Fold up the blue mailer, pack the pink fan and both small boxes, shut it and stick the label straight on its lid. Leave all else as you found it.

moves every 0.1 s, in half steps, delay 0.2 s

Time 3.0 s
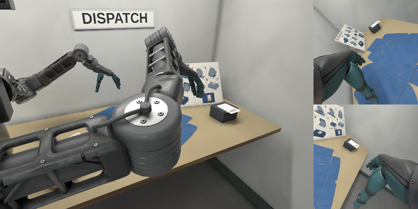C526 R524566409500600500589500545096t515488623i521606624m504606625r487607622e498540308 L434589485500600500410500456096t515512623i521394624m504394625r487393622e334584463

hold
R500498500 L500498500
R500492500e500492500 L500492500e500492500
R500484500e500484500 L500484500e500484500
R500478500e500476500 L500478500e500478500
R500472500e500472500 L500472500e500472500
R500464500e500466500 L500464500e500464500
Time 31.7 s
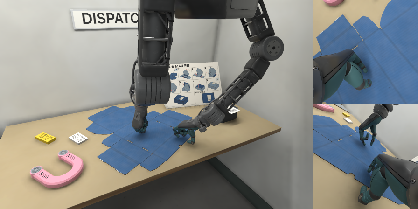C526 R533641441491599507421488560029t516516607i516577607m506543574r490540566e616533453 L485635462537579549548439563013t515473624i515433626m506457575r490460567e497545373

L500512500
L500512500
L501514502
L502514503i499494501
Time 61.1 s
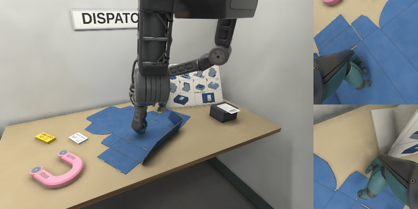C526 R499633519457567440539574554038t515509625i515583626m506544574r490540566e580543489 L484637463536579550548439563011t515473624i516438624m506457575r490460567e497545374

Ri500501499
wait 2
R498500491
R492500483
R490502480
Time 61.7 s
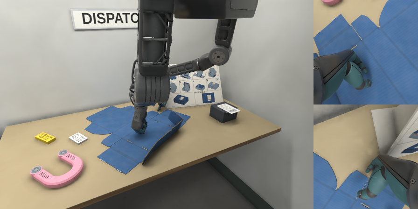C526 R499633518457567440539574554040t515509624i515585625m506544574r490540566e580543489 L484637463536579550548439563010t515473624i516439624m506457575r490460567e497545374

R492502483e500500503
R497502490e502498506
Ri500499501
Ri500498501
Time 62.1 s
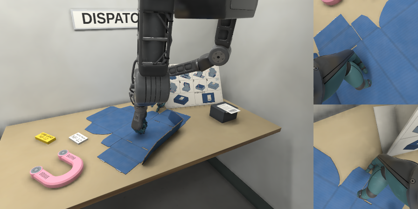C526 R497633516457567440539574554040t515509624i515586625m506544574r490540566e580543489 L484637463536579550548439563011t515473624i516438624m506457575r490460567e497545374

hold
R500502493 Li495462500
R498500491i500498500
R496496488
R498492487i501496500
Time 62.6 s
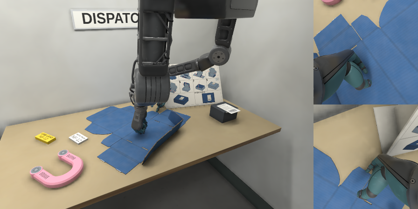C526 R496632516457567440539574555041t515509624i514586625m506544574r490540566e580543489 L484637463536579550548439563010t515473624i516438623m506457575r490460567e497545374

R500490490
R500486490i501492501
R497482490i500491500 Li496462501
R496476488i500490500
